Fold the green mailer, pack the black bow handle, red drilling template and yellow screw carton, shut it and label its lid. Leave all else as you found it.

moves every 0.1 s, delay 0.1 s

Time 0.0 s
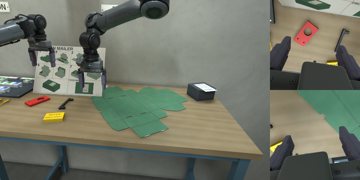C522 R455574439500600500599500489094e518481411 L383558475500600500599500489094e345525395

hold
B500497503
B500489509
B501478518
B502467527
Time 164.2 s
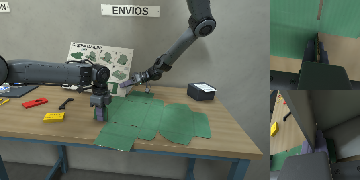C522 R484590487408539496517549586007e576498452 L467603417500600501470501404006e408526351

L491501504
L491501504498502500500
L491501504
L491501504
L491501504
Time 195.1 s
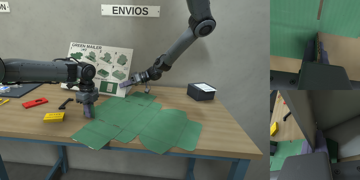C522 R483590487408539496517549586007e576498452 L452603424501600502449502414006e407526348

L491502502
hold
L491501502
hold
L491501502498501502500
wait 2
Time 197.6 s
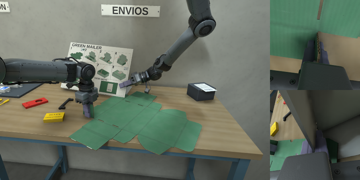C522 R483590487408539496517549586007e576498452 L451603424501600502448502415006e407526348

hold
hold
hold
L492501502
hold
L492501502498501501500
hold
L492501503
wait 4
L492501502
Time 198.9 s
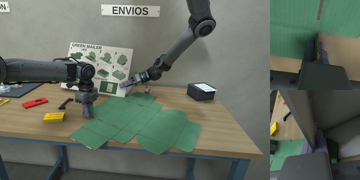C522 R483590487408539496517549586007e576498452 L451603425501600501447502415006e408526349

hold
L492501502498501501500
hold
L492501502
hold
L492501502
hold
L492501502
L492501502498501501500
hold
L491501502
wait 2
L491501502498501501500
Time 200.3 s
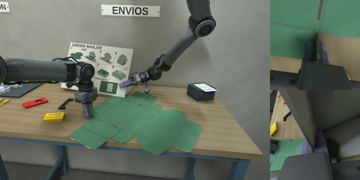C522 R483590487408539496517549586007e576498452 L450603425501600501447502415006e407526348

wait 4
L491502502
L491502502498501501500
hold
L491501502
hold
hold
hold
L491501502
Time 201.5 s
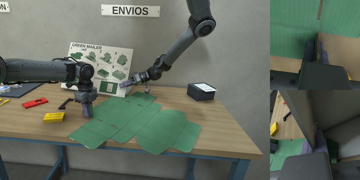C522 R483590487408539496517549586007e576498452 L450603425501600502446502416006e407526348

L491501502498501502500
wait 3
L491501502
hold
L491501502498501501500
hold
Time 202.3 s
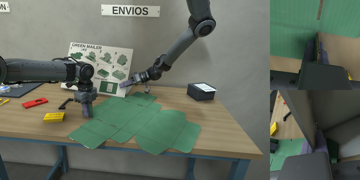C522 R483590487408539496517549586007e576498452 L450603425501600501446502416006e408526349

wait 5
L491501502
hold
L491501502498501501500
hold
hold
hold
L491501501498501502500
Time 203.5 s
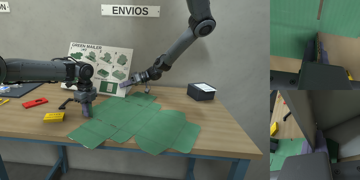C522 R483590487408539496517549586007e576498452 L449603426501600502445502416006e407526349

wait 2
L491502501
hold
L491501501
hold
L491501501
hold
L491501501498501501500
hold
L491502501
L491502501498501502500
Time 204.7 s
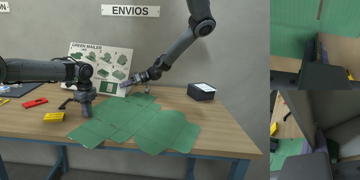C522 R483590487408539496517549586007e576498452 L449603426501600502445502417006e407526348

hold
L491501501
hold
L491501501
hold
L491501501498501502500
hold
L490501501
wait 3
L490502501498501502500
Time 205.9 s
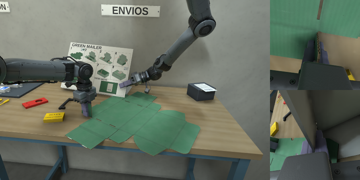C522 R483590487408539496517549586007e576498452 L449603426501600502444502417006e407526348

hold
hold
hold
L490501501
hold
hold
L490501501498501502500
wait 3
L490502501
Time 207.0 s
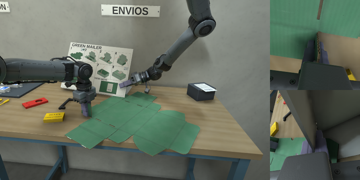C522 R483590487408539496517549586007e576498452 L448603426502600502444503418006e407526348

hold
hold
L490501501
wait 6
L490501501
L490501501498501502500
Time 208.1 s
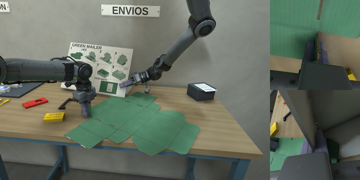C522 R483590487408539496517549586007e576498452 L448603427502600502443503418006e407526349

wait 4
L490502501
hold
hold
hold
L490501501
L490501501497501502500
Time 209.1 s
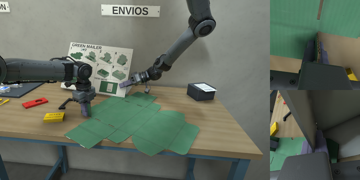C522 R483590487408539496517549586007e576498452 L448603427502600502443503418006e407526349

hold
hold
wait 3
L490501501498501502500
hold
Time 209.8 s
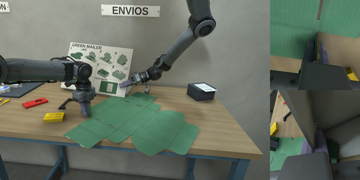C522 R483590487408539496517549586007e576498452 L447603427501600502442502418006e408526349

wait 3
L490502501
hold
hold
L490501501
hold
hold
L490501501498501502500
hold
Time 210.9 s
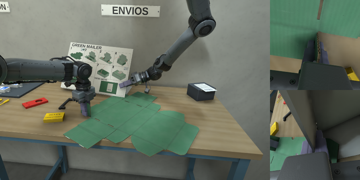C522 R483590487408539496517549586007e576498452 L447603427502600502442502419006e408526349

hold
hold
L489501500
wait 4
L489502500
hold
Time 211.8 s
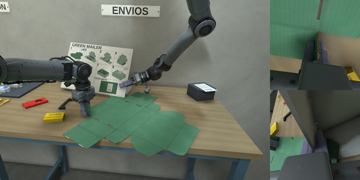C522 R483590487408539496517549586007e576498452 L447603427502600502442503419006e407526349

hold
hold
L489502500497501502500
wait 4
L489501500
hold
hold
hold
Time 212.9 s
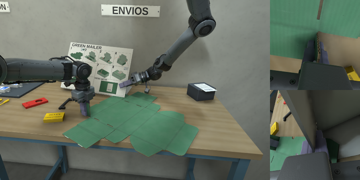C522 R483590487408539496517549586007e576498452 L446603427502600502441503419006e408526349

L489502500
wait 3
L489502500497501502500
hold
hold
L489501500
hold
hold
L489502500
hold
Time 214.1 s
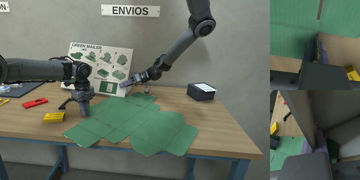C522 R483590487408539496517549586007e576498452 L446603428502600502441503420006e408526349

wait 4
L489501500497501502500
hold
hold
hold
L489502500
hold
hold
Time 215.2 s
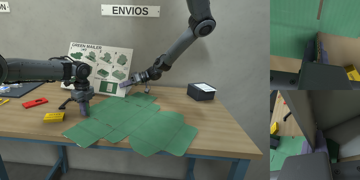C522 R483590487408539496517549586007e576498452 L446603428502600502440503420006e408526349

hold
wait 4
L490502500498501502500
hold
hold
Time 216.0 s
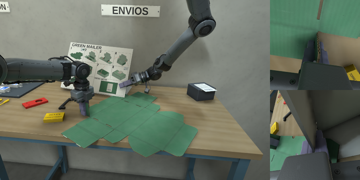C522 R483590487408539496517549586007e576498452 L445603428502600503440503420006e407526349

L490501500
hold
hold
L490502500
L490502500497501503500
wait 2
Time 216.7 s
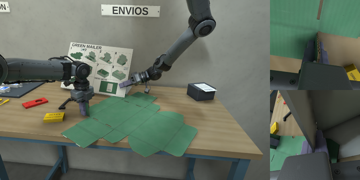C522 R483590487408539496517549586007e576498452 L445603428502600502439503420006e408526349

hold
L490501500
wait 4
L490502500
L489502500
hold
hold
L489501500
L489501501498501502500
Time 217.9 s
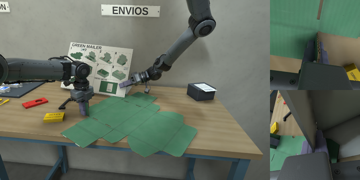C522 R483590487408539496517549586007e576498452 L445603428502600502439503421006e408526349

hold
L488502501
hold
L488501501497501503500
hold
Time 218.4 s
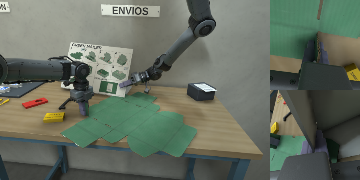C522 R483590487408539496517549586007e576498452 L445603429502600502439503421006e408526349

hold
L488502502
hold
L488501502498501502500
L487501502
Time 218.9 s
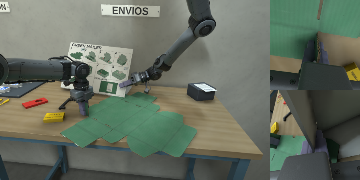C522 R483590487408539496517549586007e576498452 L445603429502600502438503421006e408526350

hold
hold
hold
L487501503497501503500
hold
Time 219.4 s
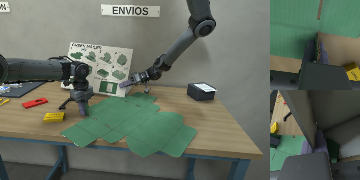C522 R483590487408539496517549586007e576498452 L444603429502600502438503421006e408526349

L487501503498501502500
hold
L487501503
hold
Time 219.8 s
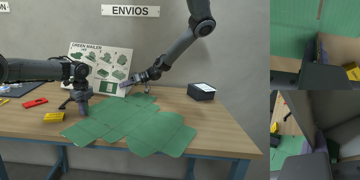C522 R483590487408539496517549586007e576498452 L444603429502600502438503422006e408526349

hold
hold
L488501502
L489501501
hold
L490501500
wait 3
L490502500497501503500
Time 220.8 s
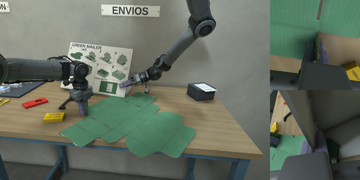C522 R483590487408539496517549586007e576498452 L444603429502600502438503422006e408526349

hold
hold
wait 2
L490501500498501502500
hold
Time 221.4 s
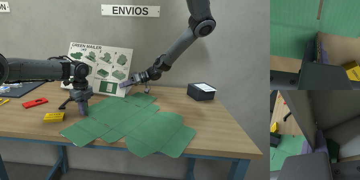C522 R483590487408539496517549586007e576498452 L444603429502600502437503422006e408526350

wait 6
L490502499
hold
hold
L490502499497501503500
hold
